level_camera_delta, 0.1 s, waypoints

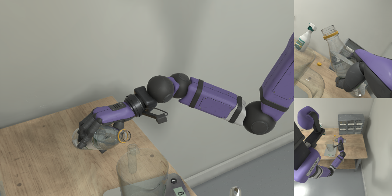R -146 589 659, -48 80 -36, -74 -59 -32, 44, tips 16 22 121, 21 89 123, 4 73 123, -13 79 119, -27 82 106. Base. Camera 739, -1 56 83, 100 2 0

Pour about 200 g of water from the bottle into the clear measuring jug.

R500486500519500521485t500520495i500496501m500491498r500498499l500500500 B500500500
